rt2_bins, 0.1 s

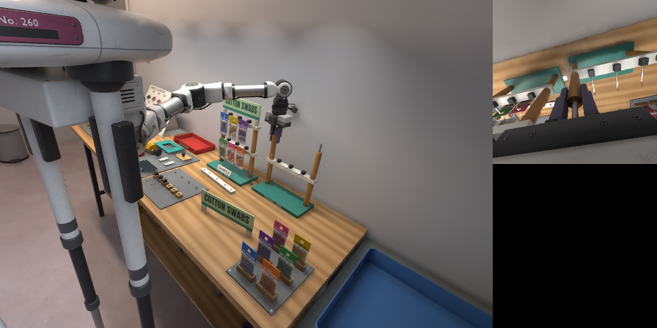R 808 -248 1030, 0 0 -100, -31 -95 0, 23. Base. Camera -168 -572 1404, 81 37 -45, 46 -88 10

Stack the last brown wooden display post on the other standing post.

0 128 128 128 128 128 128 163 128 128 128
